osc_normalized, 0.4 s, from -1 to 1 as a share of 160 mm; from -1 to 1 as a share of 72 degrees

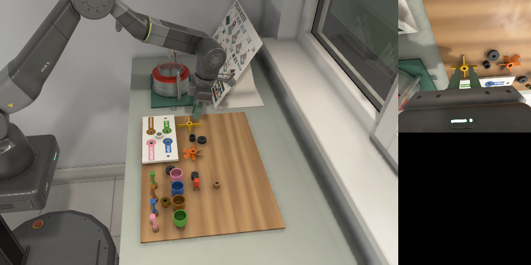R 646 133 71, -21 0 -98, 0 -100 0, 20. Base. Camera 541 -761 773, 10 74 -66, 99 -12 0

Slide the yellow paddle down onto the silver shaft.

[0.000, 0.001, -0.088, -0.001, 0.001, -0.014, 0.63, 0.000, 0.000, 0.000]
